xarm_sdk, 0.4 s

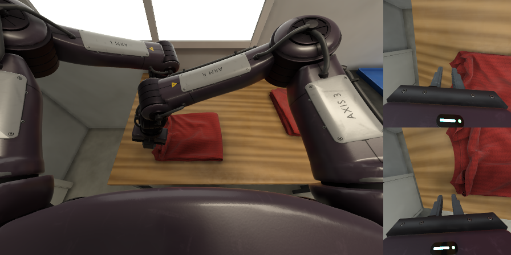R 343 174 113, 0 31 -95, 0 -95 -31, 22. L 532 175 112, 0 31 -95, 0 -95 -31, 22. Base. Head 0 57. Camera 126 1 593, 54 0 -84, 0 -100 0
right.set_servo_cartesian([343.3, 173.6, 112.8, -161.8, -0.2, -0.1])
right.set_gripper_position(166)
left.set_servo_cartesian([531.7, 174.9, 112.4, -162.2, -0.1, 0.0])
left.set_gripper_position(174)
base.move(0.0, 0.0, 0.0)
head.move(0.0, 57.4)

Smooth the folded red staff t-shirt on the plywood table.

right.set_servo_cartesian([342.9, 159.8, 121.2, -164.8, -0.2, -0.1])
left.set_servo_cartesian([531.9, 161.1, 120.7, -165.2, 0.0, 0.0])
